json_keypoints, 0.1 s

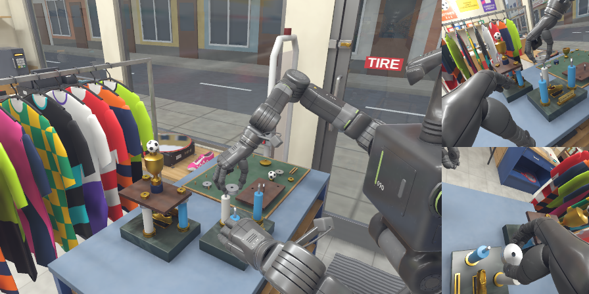R 505 -66 1142, 0 0 -100, 95 32 0, 33, tips 15 22 124, 24 70 126, 6 70 125, -10 43 56, -22 42 51. L 475 174 1138, -10 -56 -82, -64 67 -38, 96, tips 15 12 123, 21 -106 124, 4 -106 125, -13 -107 122, -28 -104 102. Base. Camera 563 691 1606, -3 -91 -40, -100 3 0
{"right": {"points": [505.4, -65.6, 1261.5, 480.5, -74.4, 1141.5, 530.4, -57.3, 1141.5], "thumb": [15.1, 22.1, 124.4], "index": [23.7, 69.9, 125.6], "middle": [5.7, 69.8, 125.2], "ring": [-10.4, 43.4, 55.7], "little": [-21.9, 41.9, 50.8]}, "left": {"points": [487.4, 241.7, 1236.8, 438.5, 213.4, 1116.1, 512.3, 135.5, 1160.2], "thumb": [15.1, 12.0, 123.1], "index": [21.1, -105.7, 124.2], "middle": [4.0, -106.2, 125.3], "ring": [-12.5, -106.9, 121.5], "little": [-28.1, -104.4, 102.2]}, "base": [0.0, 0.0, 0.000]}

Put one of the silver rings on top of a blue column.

{"right": {"points": [500.5, -30.9, 1252.5, 482.7, -37.8, 1132.5, 518.3, -24.9, 1132.4], "thumb": [16.9, 42.1, 119.4], "index": [22.3, 59.3, 123.2], "middle": [5.6, 60.3, 122.2], "ring": [-10.6, 43.7, 55.4], "little": [-21.2, 41.0, 51.6]}, "left": {"points": [487.4, 242.4, 1236.4, 438.6, 214.2, 1115.7, 512.3, 136.2, 1159.8]}, "base": [0.0, -0.1, 0.000]}
